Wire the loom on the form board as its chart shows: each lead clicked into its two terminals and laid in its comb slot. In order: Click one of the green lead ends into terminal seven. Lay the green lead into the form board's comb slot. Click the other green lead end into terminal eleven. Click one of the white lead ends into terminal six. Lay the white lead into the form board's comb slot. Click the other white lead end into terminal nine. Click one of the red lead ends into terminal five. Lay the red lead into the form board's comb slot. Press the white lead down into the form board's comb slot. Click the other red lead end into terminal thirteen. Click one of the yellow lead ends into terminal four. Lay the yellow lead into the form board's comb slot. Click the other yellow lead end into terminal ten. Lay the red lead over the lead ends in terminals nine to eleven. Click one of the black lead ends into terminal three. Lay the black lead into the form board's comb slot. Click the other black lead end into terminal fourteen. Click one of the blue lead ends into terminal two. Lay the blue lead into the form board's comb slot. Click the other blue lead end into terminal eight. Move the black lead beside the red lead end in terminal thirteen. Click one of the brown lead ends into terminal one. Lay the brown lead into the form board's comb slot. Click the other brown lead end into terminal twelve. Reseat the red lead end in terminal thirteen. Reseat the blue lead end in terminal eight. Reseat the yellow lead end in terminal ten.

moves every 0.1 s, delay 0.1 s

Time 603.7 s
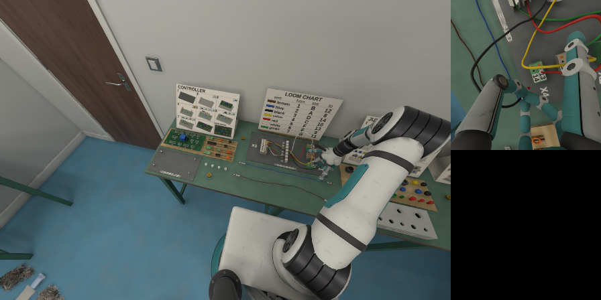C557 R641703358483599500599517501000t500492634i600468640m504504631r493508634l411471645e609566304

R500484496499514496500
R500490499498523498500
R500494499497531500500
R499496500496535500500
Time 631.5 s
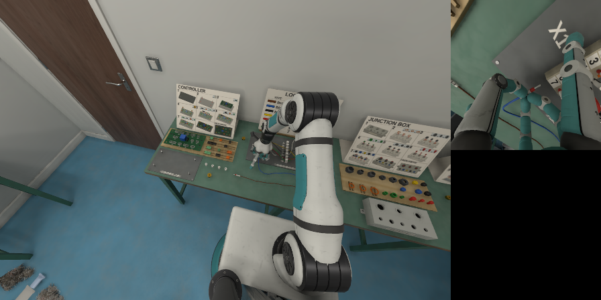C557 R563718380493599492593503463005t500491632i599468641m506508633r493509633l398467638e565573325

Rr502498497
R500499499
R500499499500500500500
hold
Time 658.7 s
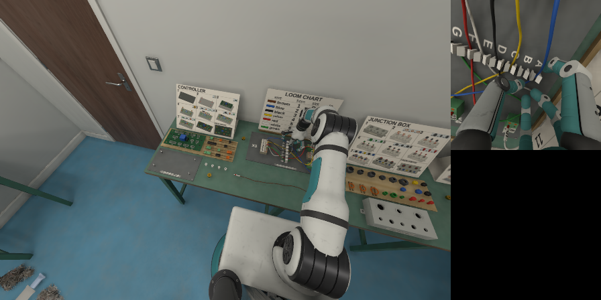C557 R618715406501600499573500568018t500484647i553483646m510514647r489515647l447483647e590593328

R500482500
R499478499
R498471499
R497466500m500500499
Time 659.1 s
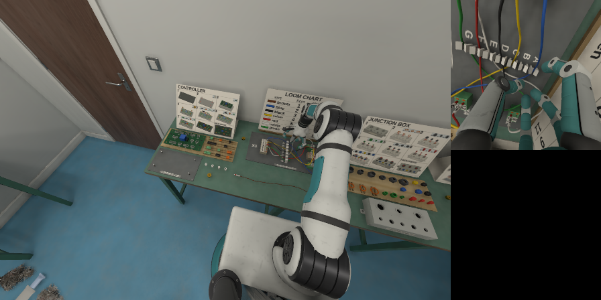C557 R618705406501600500574500567018t500484647i553483646m510514647r489515647l447483647e589586326

R493466501500502500500
R489471502500503501500
R483479505500505501500
R479487506500506500500
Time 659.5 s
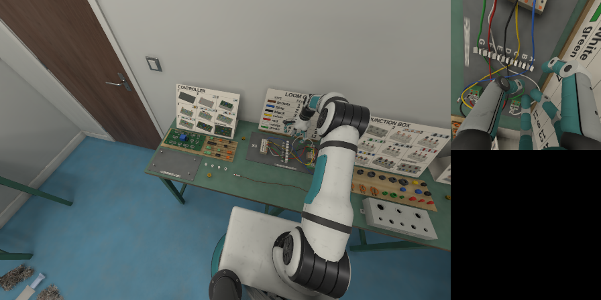C557 R613693408500600500577500564018t500484647i553483646m510513646r489515647l447483647e586579324

R485494504500504500500
hold
hold
hold
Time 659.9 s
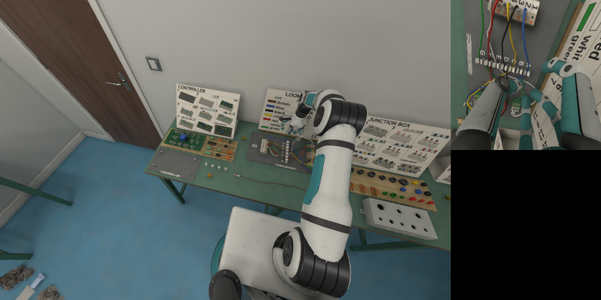C557 R609692409500600500579500561018t500484647i553483646m510513646r489515647l447483647e585578324

Rt500505500i496501501m498497500r502497500l492497500
Ri497501501
Rt500505500i497501501r502497500l492497500
Rt500505500i497501501m498497500r502497500l492497500
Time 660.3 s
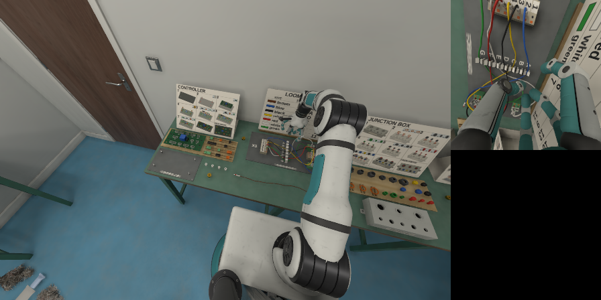C557 R609692409500600500579500561010t500489647i550484647m508511646r491512647l439480647e585578324

Ri497501501m498497500r502497500l492497499
Ri497501501r502497500l493498499
Ri497501501m498497500r502497500l494498499
Ri496501501l496499500
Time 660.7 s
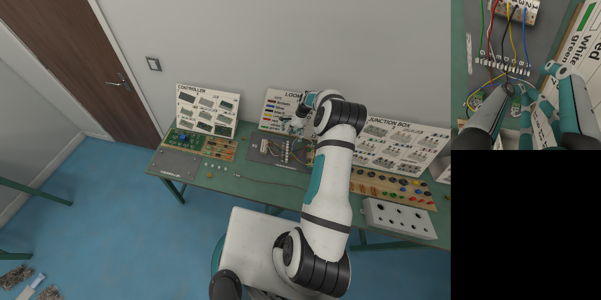C557 R609692409500600500579500561004t500492647i547485649m507508647r493510647l432478646e585578324

Ri495501501r503497500l497499500
Ri495502500r503498499l498499500
Ri494502500l498499500
Ri494502500l498499500
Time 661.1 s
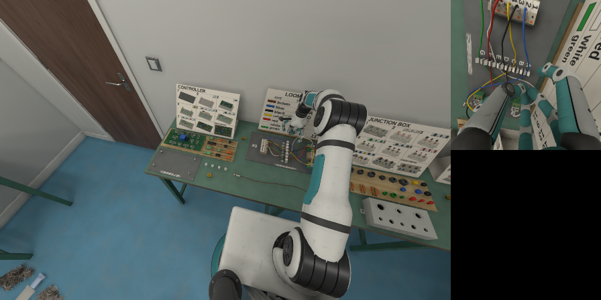C557 R609692409500600500579500561002t500492647i541487649m507507647r493508648l428476646e585578324

R500499499500498500500i494502500r502499499l498500500
R498502500500486500500i494502499l498500500
R495505501500473500500i494502499
R494506501500467500500i494502499l498499500
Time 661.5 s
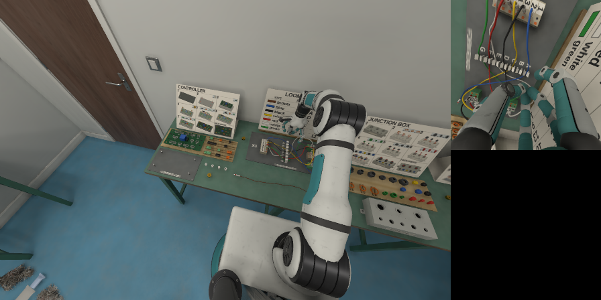C557 R608693410500600500565500576002t500492647i534489649m507507647r493508648l426476646e584579325

R494506501500466501500i494502499
R495506500501466501500i494502499l498499500
R496507500501468500500i495502499l498499500
R497510500500480500500i495502499
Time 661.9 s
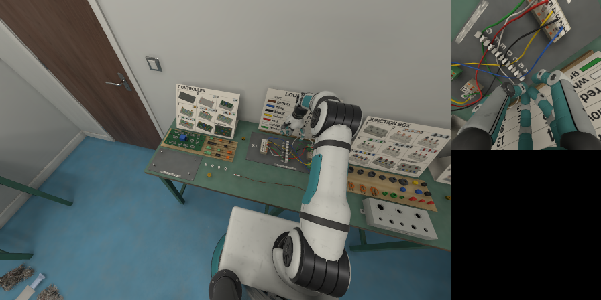C557 R606697411500600500521500598002t500492647i527491648m507507647r493508648l424475646e583581326

R499513500500493500500i496501499l498499500
R500510499l498500500
Rl498500500
Rl498500500
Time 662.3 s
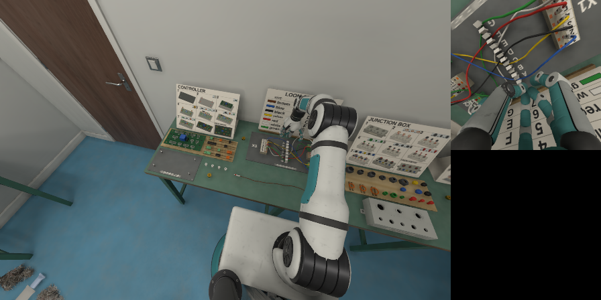C557 R605701411500600500514500599002t500492647i524492647m507507647r493508648l422475646e583584327

Rl498499500
R501499499500499500500l498499500
R501502499500495500500l498499500
R500505499500492500500l498499500
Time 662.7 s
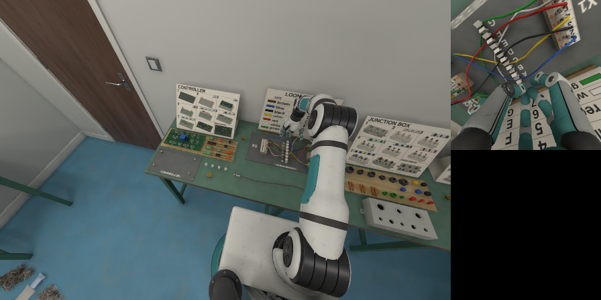C557 R605701411500600500511500599002t500492647i524492647m507507647r493508648l419474646e583584327

R500507498500490500500l498499500
R500508498500489500500l497499500
R501510498500489500500
R501512499500490500500l497499499
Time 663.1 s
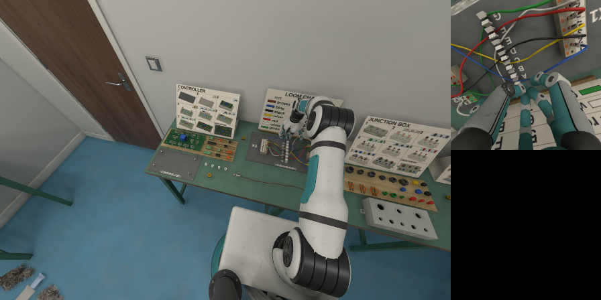C557 R605705411500600500496500600002t500492647i524492647m507507647r493508648l415472646e584586328

R500513499500493500500l496499499
R500513499
R500512499l497499499
R501512499l497499499
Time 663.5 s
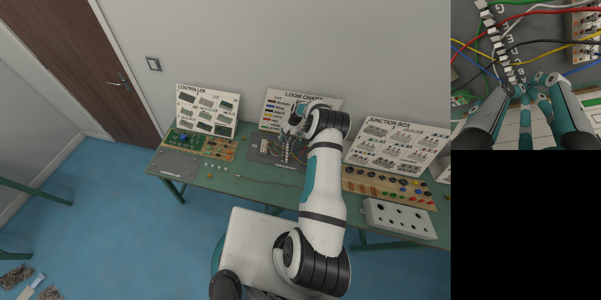C557 R605711411500600499489501599002t500492647i524492647m507507647r493508648l411471645e584591329

R501509499l497499499
R501508499
R501508499
R501508500
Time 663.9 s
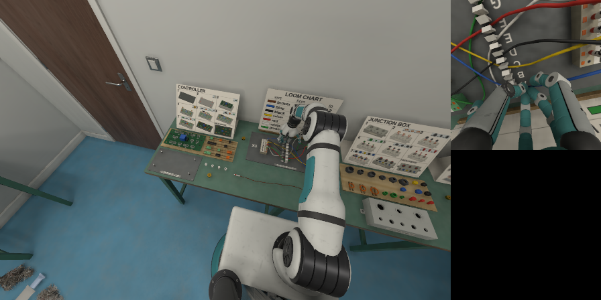C557 R606715411500600500490500599002t500492647i524492647m507507647r493508648l409470644e584594330

R501507500
R501506499
R501505499
R501505499
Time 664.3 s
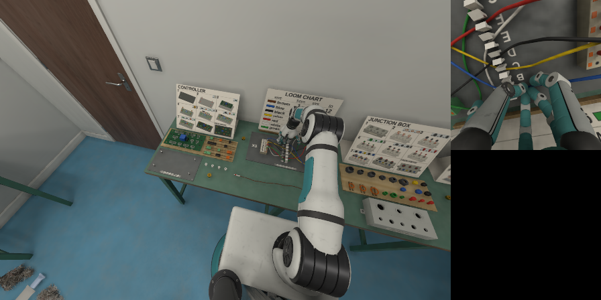C557 R606719411500600500490500599002t500492647i524492647m507507647r493508648l408470644e584597330

hold
hold
R500499499
hold
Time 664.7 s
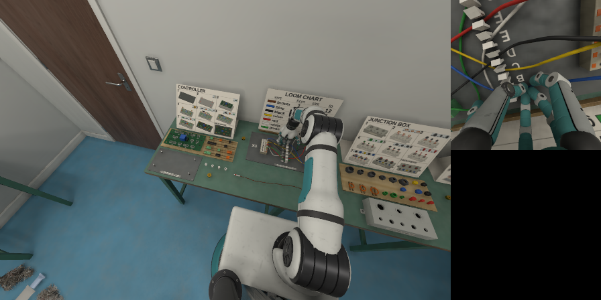C557 R606720411500600500490500599002t500492647i524492647m507507647r493508648l408470644e584598331

hold
hold
hold
hold
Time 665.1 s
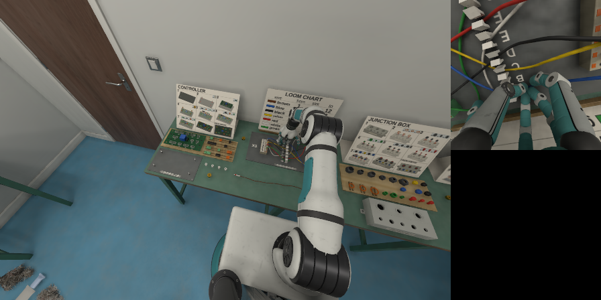C557 R606720411500600500490500599002t500492647i524492647m507507647r493508648l408470644e584598331

hold
hold
hold
hold
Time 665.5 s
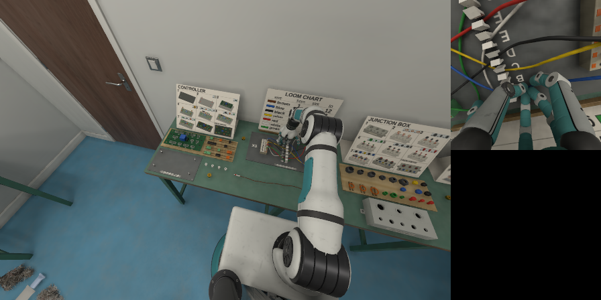C557 R606720411500600500490500599002t500492647i524492647m507507647r493508648l408470644e584598331

hold
hold
hold
hold
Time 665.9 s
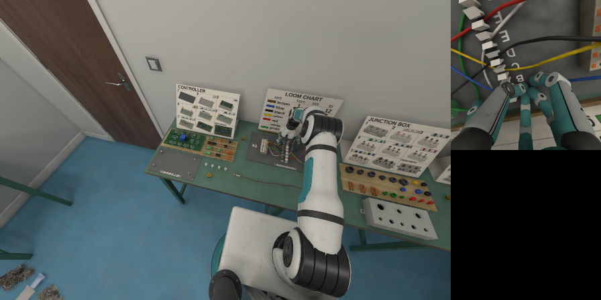C557 R606720411500600500490500599002t500492647i524492647m507507647r493508648l408470644e584598331

hold
hold
hold
hold
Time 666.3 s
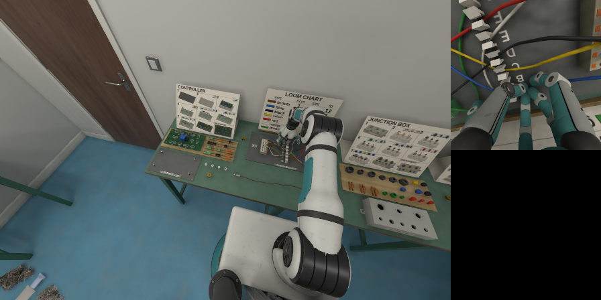C557 R606720411500600500490500599002t500492647i524492647m507507647r493508648l408470644e584598331

hold
R499500499
R498500500
R496500500
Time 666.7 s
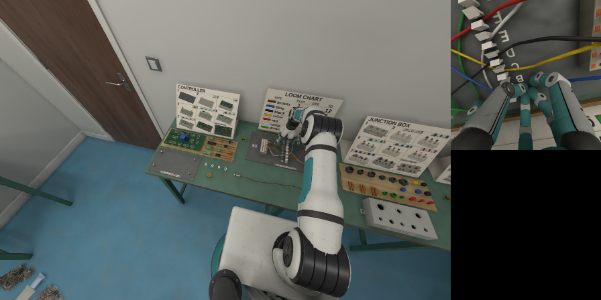C557 R605720412500600500490500599002t500492647i524492647m507506647r493507647l408470644e584598331

R494500500r503499499
R493500500r505499498
R492500500r506499498
R492500500r508499497
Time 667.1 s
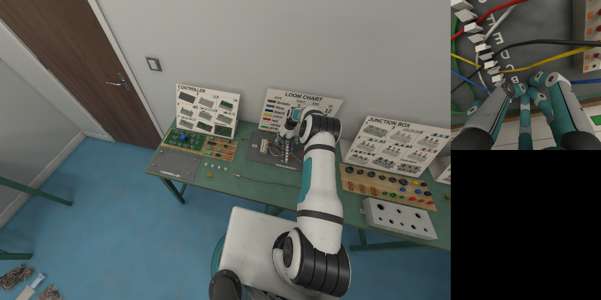C557 R602720412500600500490500599001t500492647i523492647m507506647r494506647l408470644e583598331

R493500500r504500499
R496500500r502500500
Rr501500500
hold
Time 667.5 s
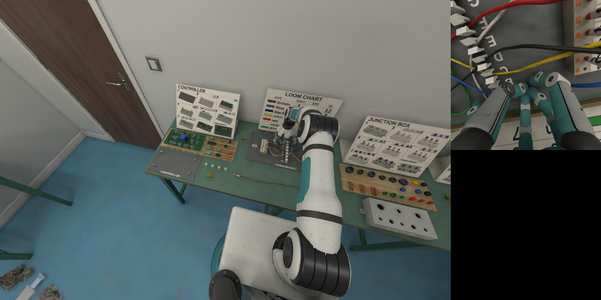C557 R600720413500600500490500599001t500492647i523492647m507506647r494506647l408470644e582598331

R500500498
hold
hold
R501495498
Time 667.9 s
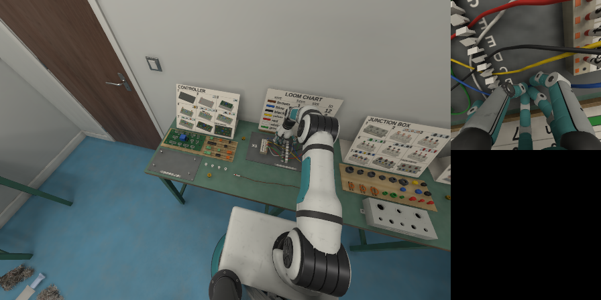C557 R600720412500600500490500599001t500492647i523492647m507506647r494506647l408470644e582598331

R502489498
R503484499r502500499
R503481498
R503475498
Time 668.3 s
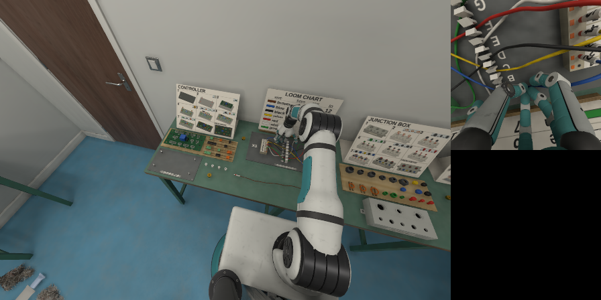C557 R601713412500600500490500599002t500492647i523492647m507506647r493507647l408470644e582593330

R503469497
R503465497
R503465497500501500500
R505469496500508500500
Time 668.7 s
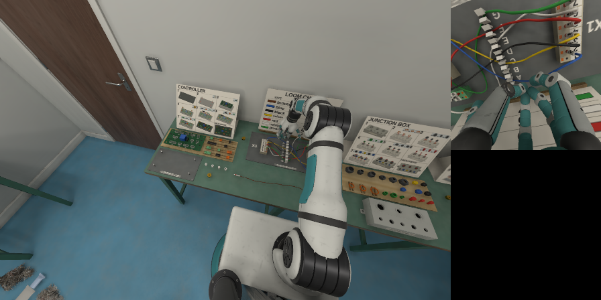C557 R602699411500600500492500600002t500492647i523492647m507506647r493507647l408470644e582583327

R507476494500517500500
R508484493500528500500
R509490493500537500500
R510494492500541501500
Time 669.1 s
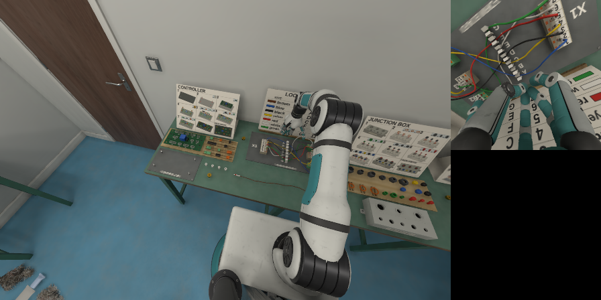C557 R605693409500600500529500596002t500492647i523492647m507506647r493507647l408470644e583578325

R511494492500542501500
R511494492500542500500
R510495492500539500500
R506497495500524500500
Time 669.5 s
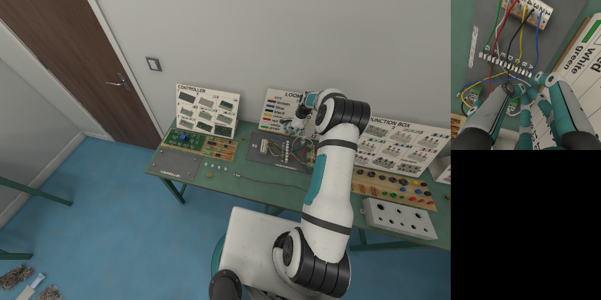C557 R609691406500600500579500562002t500492647i523492647m507506647r493507647l408470644e585575323

R503498498500509500500
hold
hold
R503496486500515500500t500503495i531490506m494496490r505495490l483494489
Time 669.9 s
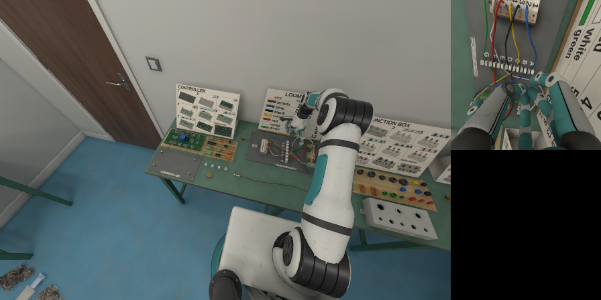C557 R610691406500600500583500555002t500492647i523492647m507506647r493507647l408470644e585575322

R506493473500531500500t500502486i589471482m496498486r503497486
R507491467500537500500t500498488i583473480m499502487r501502487
R507492468500537500500t500494492m502507495r498507495l491497493
R508493469500538500500t500491496i517495489m503508496r497508496
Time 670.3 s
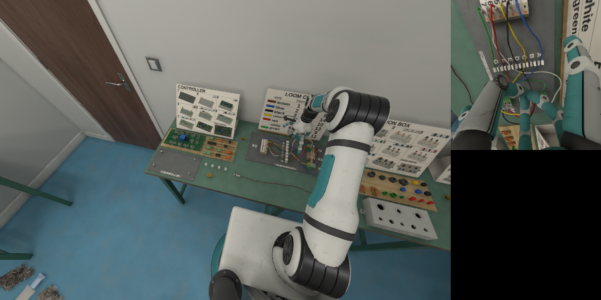C557 R613688394500600500600500509004t500491634i607465634m507507634r493508635l391464632e586565316

R509494469500538500500t500492499i505498495m503507498r497506498
R509496469500538500500
R511497469500538500500t500498500i502499498
R512499470500537500500i502500498
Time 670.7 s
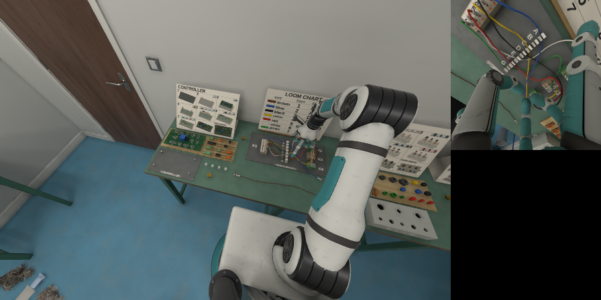C557 R617687382500600501588500453017t500483633i610464632m510514632r490513633l388463630e588557309

R514500470500537500500i504499496
R515501471499538500500i502500498
R515501471499538501500
R514501471500537500500
